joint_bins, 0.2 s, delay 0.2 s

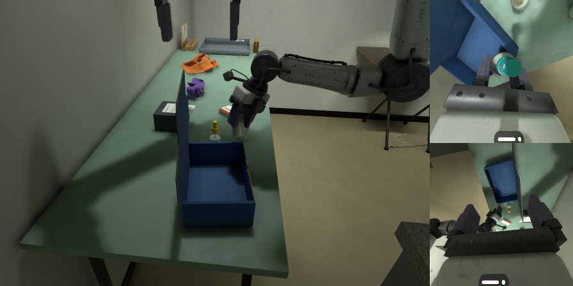R joints 79 10 -87 100 79 -90 -130, 442 65 1260, 1 6 -100, 63 -77 -4, 94. L joints -11 13 -59 113 -9 -77 -46, 196 -27 962, 26 -23 -94, -92 23 -31, 37. Torso joints 632. Base. Camera 766 390 1355, -62 -55 -56, -67 74 1

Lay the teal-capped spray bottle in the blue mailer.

128 128 128 128 128 128 128 255 139 125 124 118 118 112 118 95 128 128 128 128
